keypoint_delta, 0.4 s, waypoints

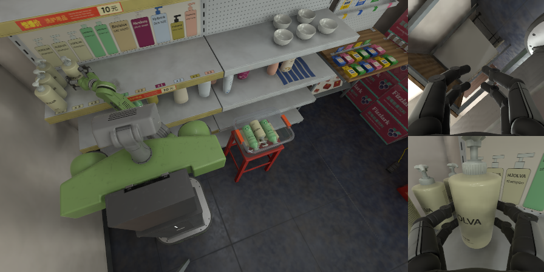R -657 728 745, -81 17 56, 57 1 82, 65, tips 18 -41 146, 18 40 146, -18 41 146, -18 -40 146. L -392 1411 74, 20 19 -96, 65 71 27, 20, tips 18 18 146, 18 -18 147, -18 -18 147, -18 18 147. Base. Camera 1863, 0 88 47, 100 0 0

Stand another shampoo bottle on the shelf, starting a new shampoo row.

R468512522508499510490498487t500525495i500463490m500464490r500536490 L500500500497497499503503501t500500500i500501500m500500500r500500500 B500500500
